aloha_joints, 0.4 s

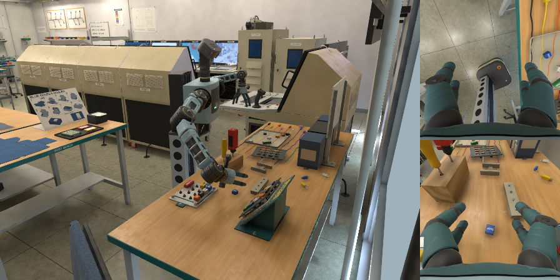R joints 58 90 -98 57 -12 91 140, 333 -519 85, 27 83 -49, 95 -30 1, 82, tips 19 -48 131, 19 50 131, -19 50 131, -19 -50 131. L joints 99 133 -83 135 -84 104 -27, 201 470 197, 0 0 -100, 86 -50 0, 112, tips 19 66 131, 19 -66 131, -19 -66 131, -19 66 131. Torso joints 653. Base. Camera 534 -1678 703, -25 90 -35, 97 26 -1
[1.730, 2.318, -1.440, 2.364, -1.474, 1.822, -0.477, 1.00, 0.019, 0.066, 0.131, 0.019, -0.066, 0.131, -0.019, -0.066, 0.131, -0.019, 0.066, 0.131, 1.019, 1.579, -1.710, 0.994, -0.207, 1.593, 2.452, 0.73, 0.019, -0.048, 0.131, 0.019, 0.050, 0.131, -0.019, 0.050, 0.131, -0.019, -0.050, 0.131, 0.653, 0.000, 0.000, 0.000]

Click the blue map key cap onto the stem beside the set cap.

[1.731, 2.319, -1.440, 2.364, -1.473, 1.822, -0.477, 1.00, 0.019, 0.066, 0.131, 0.019, -0.066, 0.131, -0.019, -0.066, 0.131, -0.019, 0.066, 0.131, 1.171, 1.557, -1.540, 1.142, -0.911, 1.603, 2.456, 0.35, 0.019, -0.027, 0.111, 0.019, 0.027, 0.112, -0.019, 0.028, 0.112, -0.019, -0.028, 0.112, 0.653, 0.000, 0.000, 0.000]
